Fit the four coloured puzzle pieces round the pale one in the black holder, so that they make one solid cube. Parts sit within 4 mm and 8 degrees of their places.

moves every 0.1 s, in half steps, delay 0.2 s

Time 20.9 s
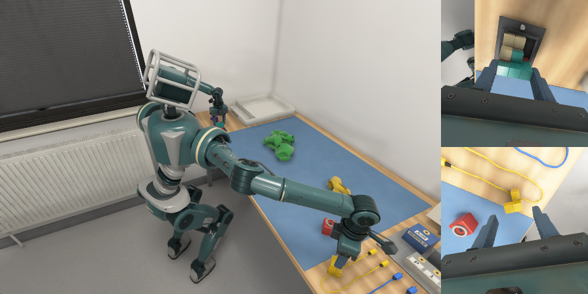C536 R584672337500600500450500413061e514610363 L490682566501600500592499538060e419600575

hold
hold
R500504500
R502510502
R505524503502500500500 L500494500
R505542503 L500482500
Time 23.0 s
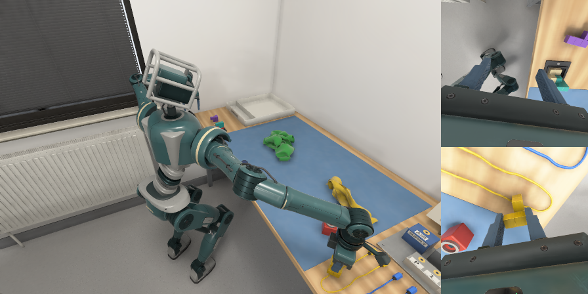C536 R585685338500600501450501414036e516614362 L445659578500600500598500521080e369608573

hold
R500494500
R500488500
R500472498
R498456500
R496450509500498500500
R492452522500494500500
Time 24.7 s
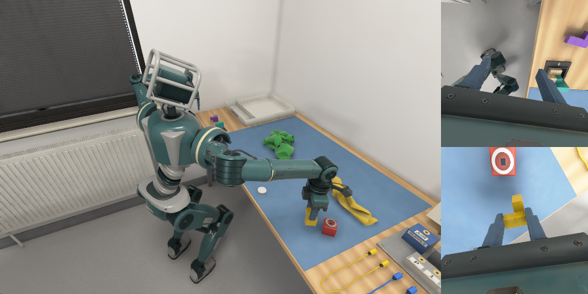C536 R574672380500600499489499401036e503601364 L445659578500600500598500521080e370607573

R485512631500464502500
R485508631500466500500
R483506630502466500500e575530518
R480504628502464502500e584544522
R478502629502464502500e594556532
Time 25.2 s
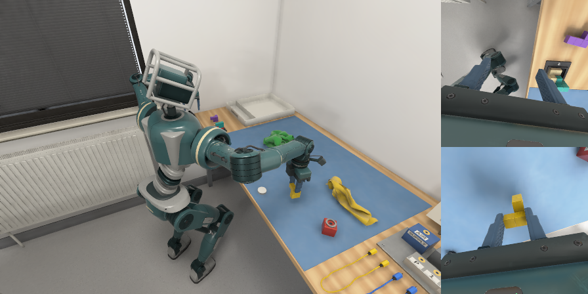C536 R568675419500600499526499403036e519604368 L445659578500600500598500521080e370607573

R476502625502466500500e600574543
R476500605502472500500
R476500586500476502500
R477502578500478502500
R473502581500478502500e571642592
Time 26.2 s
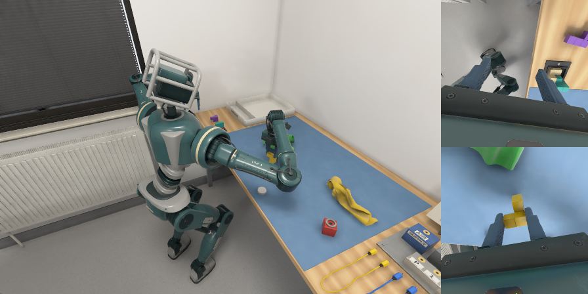C536 R554674471500600499571500430036e558649403 L445659578500600500598500521080e370607573

R432478611502464502500e518452621
R428476610502464502500e508438615
R426478608502464502500e496428615
R423478607500464502500e483416609
R421478605502464502500e468414608
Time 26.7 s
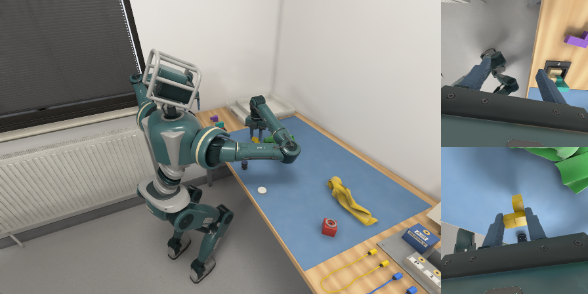C536 R536669504501600499592499460036e564636443 L445659578500600500598500521080e370607573

R419480606502464502500e457440610
R419484606502464502500e447468612
R419490606503464504500
R419494606503464504500
R421498607500464502500
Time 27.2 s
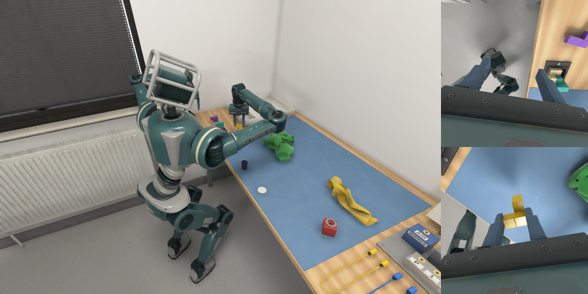C536 R517664529502600498599498489036e555622468 L445659578500600500598500521080e370608573

R426500608500464502500
R431502607503466504500
R442506599503468504500
R455510582503474504500
R469514561502480502500
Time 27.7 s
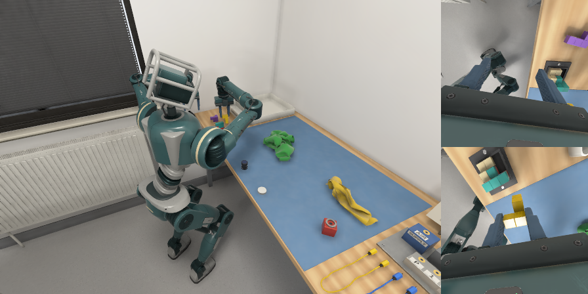C536 R497663558502600498598498522036e531621494 L445659578500600500598500521080e370608573

R485514538502488502500
R494510520
R499506506500498502500
hold
hold
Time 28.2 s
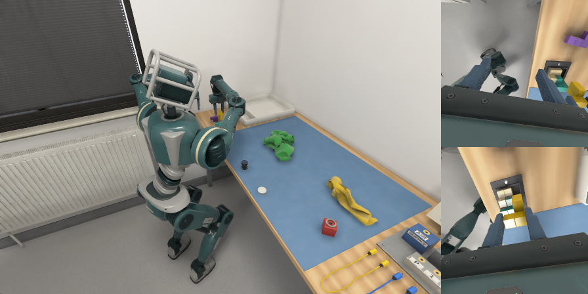C536 R489665573502600500593499537036e514622503 L445659578500600500598500521080e370608573

hold
R500502502
R498506502
R496508503500500502500
R496510503502498502500
R498510502
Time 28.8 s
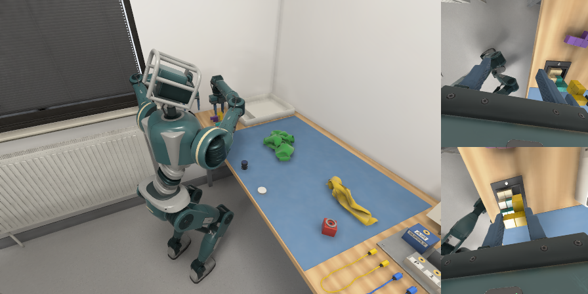C536 R489666573501600499593499537036e514623504 L445659578500600500598500521080e369608573

R498510500
R500510500
R502512500
R502512502
R500510502
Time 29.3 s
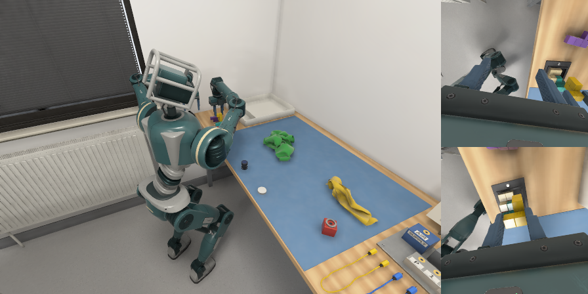C536 R489669573501600500592499538036e515624504 L445659578500600500598500521080e369608573

R500510500
R500510500
R500510500
R500510500
R500512500
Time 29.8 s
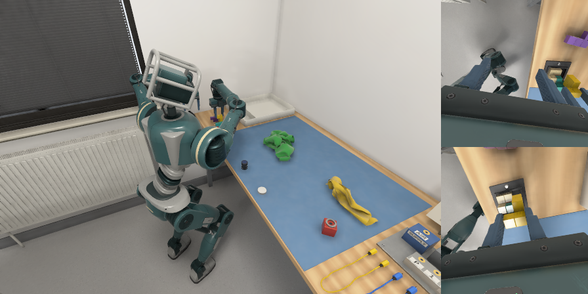C536 R489672574501600500592499538036e515626504 L445659578500600500598500521080e369608573

R500510500
R500510500
R500510500
R500512500
R500512500
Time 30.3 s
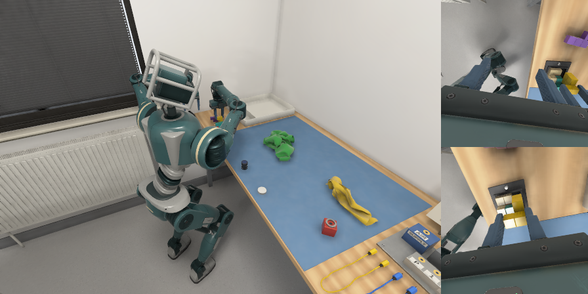C536 R489675574501600500592499538036e516627504 L445659578500600500598500521080e369608573

R500510500
R500510500
R500510500
R500510500
R500510498
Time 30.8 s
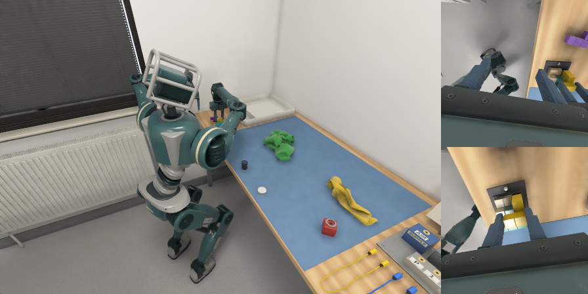C536 R489678574501600500592499538036e516628504 L445659578500600500598500521080e369608573

R499510496
R500510498
R500510500
R500512500
R500512500
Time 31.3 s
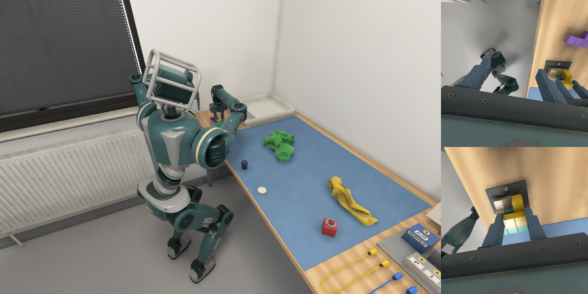C536 R489681573501600500592499538036e517630504 L445659578500600500598500521080e369608573

R500508500
R500504500
hold
hold
R500500500
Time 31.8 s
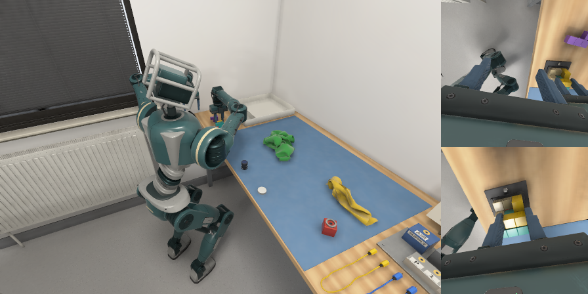C536 R489683573501600500592499538036e517631504 L445659578500600500598500521080e369608573

hold
hold
hold
R500500500500500500517
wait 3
R500498500
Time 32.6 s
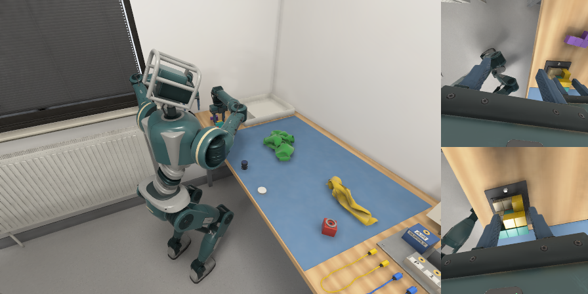C536 R489683573501600500592499538053e517631504 L445659578500600500598500521080e369608573

R500488500
R500470498
R504436489500502500500
R515412473500506500500
R531418441500514500500 L509504504
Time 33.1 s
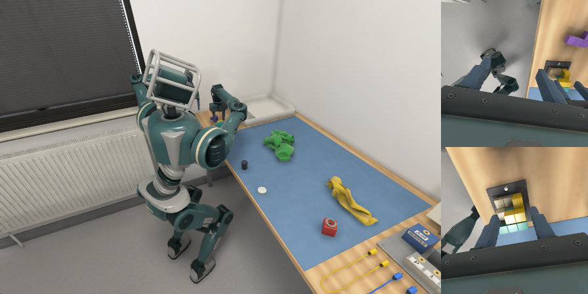C536 R489678573501600500592499538053e517629503 L445659578500600500598500521080e369608573

R546442411500520500500 L523510514
R556470391500524500500 L551526531
R561490384498526500500 L576540546
R560500382498526500500 L595556557
R560502382498526500500 L601562559e613500523
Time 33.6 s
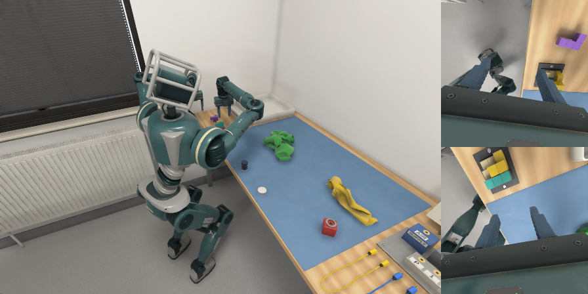C536 R499662551501600501597499522053e536620491 L452663582500600500598500521080e375606575

R560502380498526500500 L597558558
R558502381498526500500 L585544550
R555500387498524500500 L558528533
R550500401498520500500 L530514519
R533502430498514500500 L512504508
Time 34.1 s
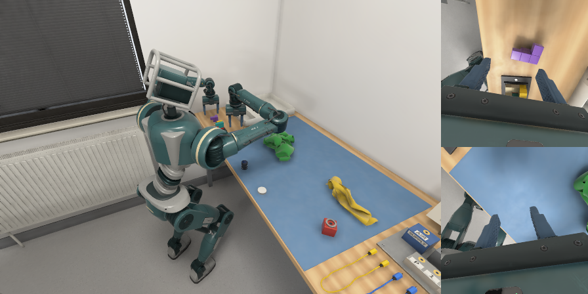C536 R515662519501600501600499498053e557622463 L477677597499600499598501521080e403608580

R517502462498508500500
R507502486 L500500502502500500500
hold
hold
hold
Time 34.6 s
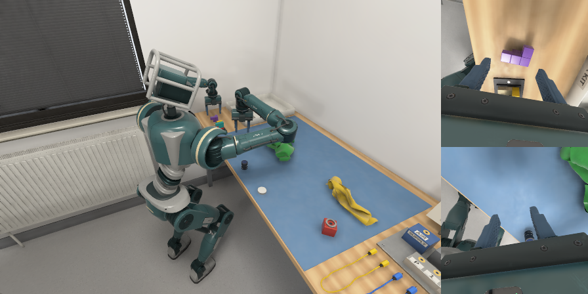C536 R522662507501600501599500489053e563624446 L480678598500600500598500521080e408609581

L500510500
L500522500500500498500
L500540500
L500550500500500500460
L500538500500500500460
L500518500500500500460
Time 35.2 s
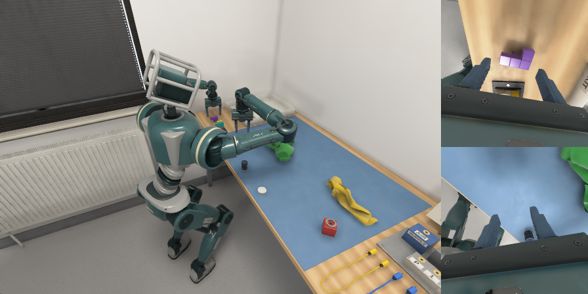C536 R522662507501600500599499489053e563624446 L480683598501600500598499521080e408611581

L500506500500500500460
L500502500500500500460
L500502500500500500490
L500502500500500500490
L500502500500500500490
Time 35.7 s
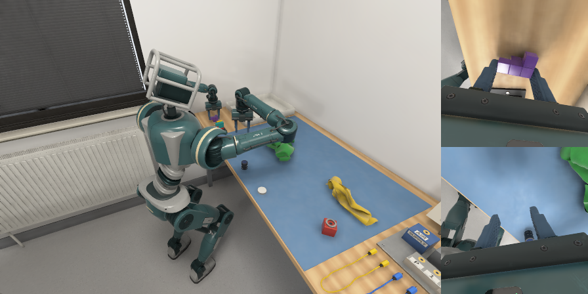C536 R522662507501600500599500489053e563624446 L480688598500600500598500521056e409613582

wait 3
L500490500500502500500
L500472498500508500500
L503438493500526498500
L504414487500546500500
L505416483500564500500e496468489
L506434480498574500500
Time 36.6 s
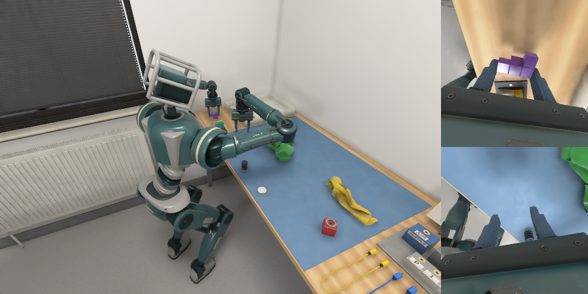C536 R522662507500600500599500489053e563624446 L480677597501600500600499502055e407609581

L506462480500580500500
L506486480500580500500
L504498481500580500500
L506500480500582500500
L504502479500582500500e504502501
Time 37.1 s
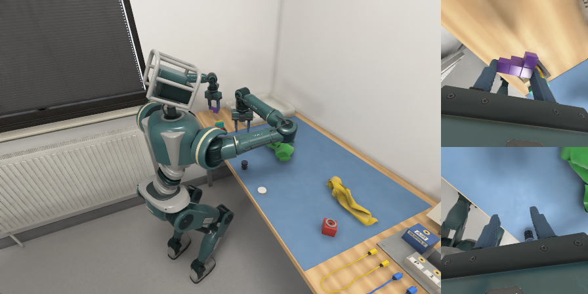C536 R522662507500600500599500489053e563624446 L481667591501600500575499434055e407608580

L506502478500580500500
L506500478500580500500
L504500481500580500500
L504498481500580500500
L506500478500580500500
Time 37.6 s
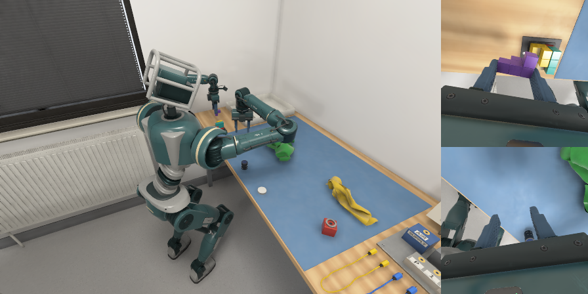C536 R522662507501600500599499489053e563624446 L483667586500600500516500401055e407609580

L506500478500580500500e504502501
L506500480498580500500e504504501
L506500478498580500500e504506501
L504502479500580500500e504506501
L504504481500574498500
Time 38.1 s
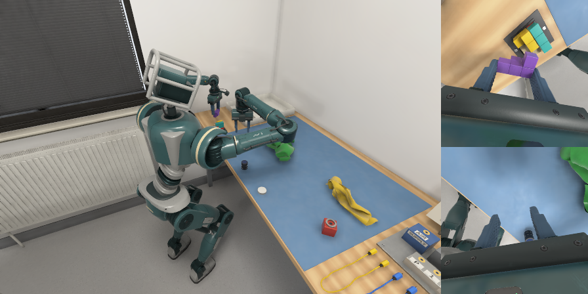C536 R522662507501600500599500489053e563624446 L484667581500600500444500417055e408610581

L505508485500564498500
L504514491500542500500
L501518494500522500500
L499514496
L500506500500502500500
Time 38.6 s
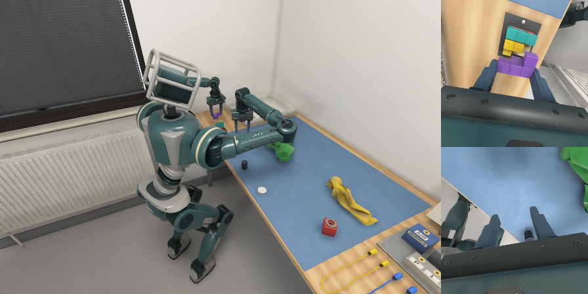C536 R522662507500600500599500489053e563624446 L485670576501600500408501461055e410613582

hold
hold
hold
L498504500
L498508500
L498510500
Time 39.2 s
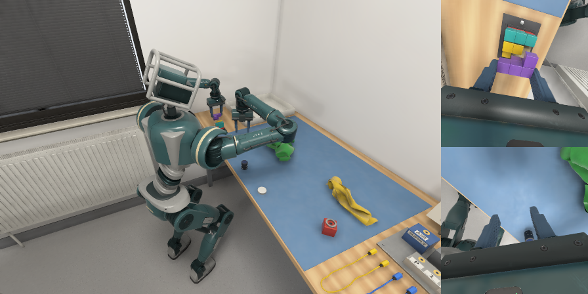C536 R522662507501600500599500489053e563624446 L485671576501600500408501462055e409614582

L500510500
L500510500
L500510500500502500500
L500510500
L498510500
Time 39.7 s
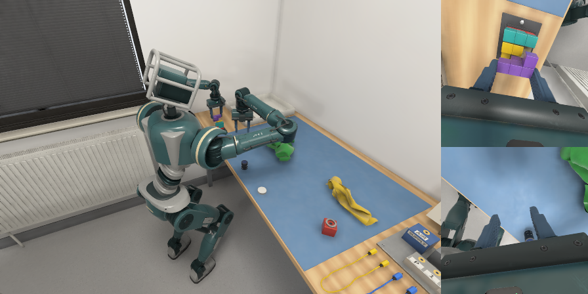C536 R522662507500600500599500489053e563624446 L485674576501600500408501462055e409615582

L498510500
L500510500
L500510500
L500510498
L500510498
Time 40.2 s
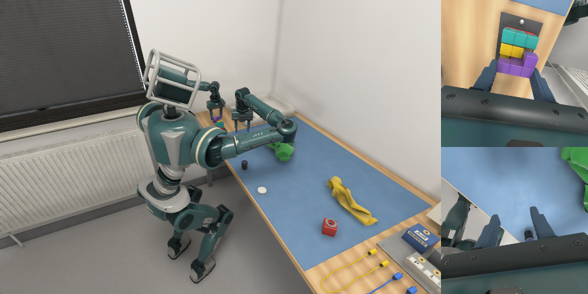C536 R522662507501600500599500489053e563624446 L485676577501600500407501462055e409616583

L502510500
L502510500
L502510498
L500510498
L500510500
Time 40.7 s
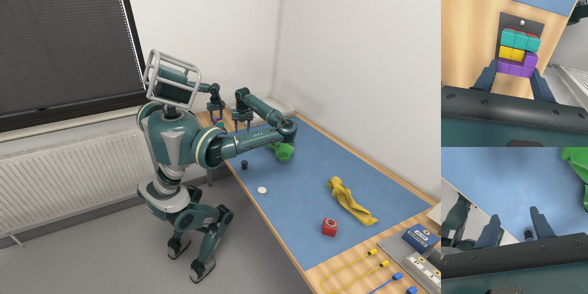C536 R522662507500600500599500489053e563624446 L485679576501600500407501462055e410617583

L500510500
L500510500
L500506500
hold
hold
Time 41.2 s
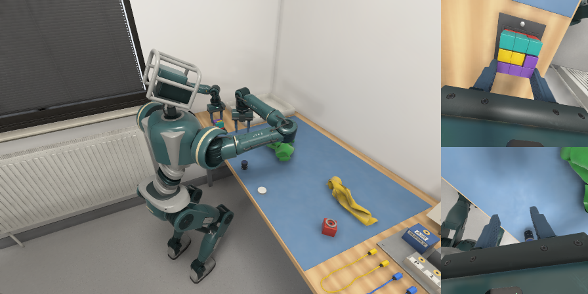C536 R522662507500600500599500489053e563624446 L485682576501600500407501462055e410619583

L500500500500500500517
hold
hold
hold
hold
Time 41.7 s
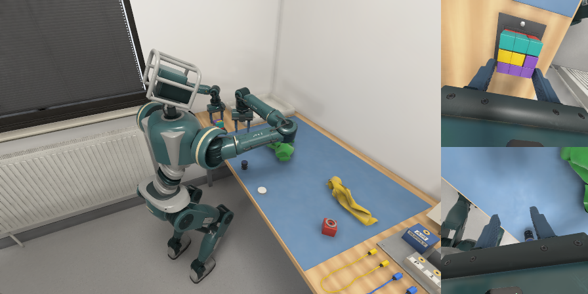C536 R522662507500600500599500489053e563624446 L485682576501600500407501462073e410619583

hold
L500496500
L500486500
L500462500e499476494
L500432502
L495414495
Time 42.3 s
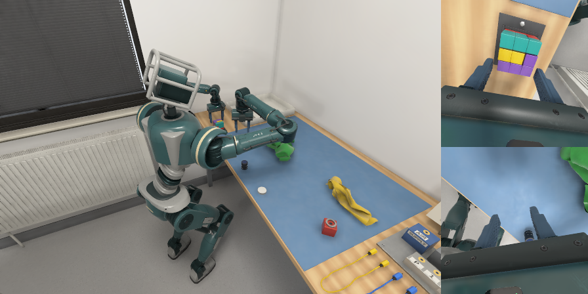C536 R522662507500600500599500489053e563624446 L485680576501600500407501462072e410618583

L482410483
L476428480
L480460483
L488486490
R500500500
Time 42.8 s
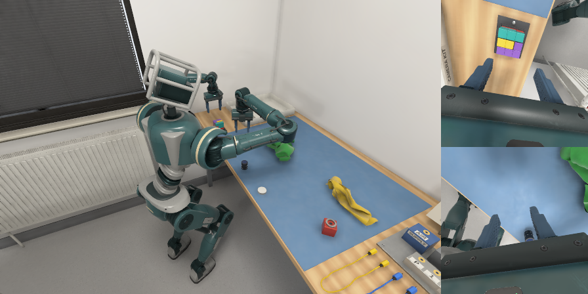C536 R522662507501600500599500489053e563624446 L481659573501600500407501463072e406609581

hold
L500500500
hold
hold
hold
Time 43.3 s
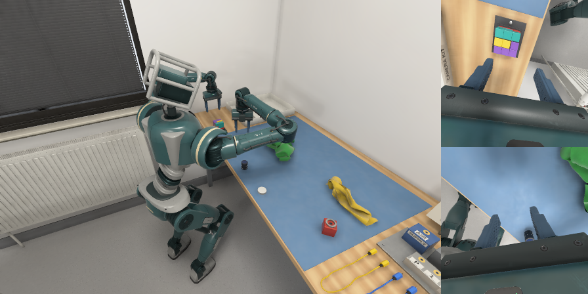C536 R522662507500600500599500489053e563624446 L480658572501600500407501463072e405609580

hold
hold
hold
hold
hold
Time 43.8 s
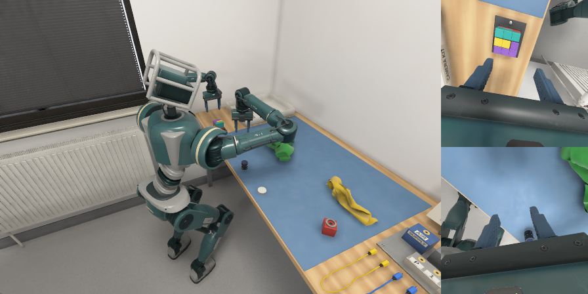C536 R522662507501600500599500489053e563624446 L480658572501600500407501463072e405609580

done
